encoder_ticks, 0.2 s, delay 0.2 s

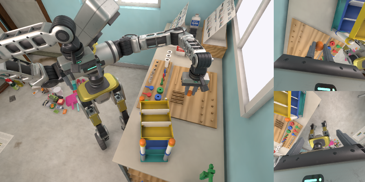R joints 156 26 -106 98 -30 98 -112, 281 -74 499, 0 0 -100, 0 -100 0, 110. L joints 110 59 -94 87 99 -103 -9, 465 350 314, 0 0 -100, -61 -79 0, 25. Torso joints 466. Base. Camera 737 -102 929, -54 30 -78, 52 85 -4
3822,2339,841,3168,1702,3165,779,110,3295,2722,973,3043,3179,879,1950,25,466,0,0,2048

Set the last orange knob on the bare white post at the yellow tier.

3822,2339,841,3167,1702,3166,778,110,3354,2661,994,3121,3257,841,2066,0,465,0,0,2048
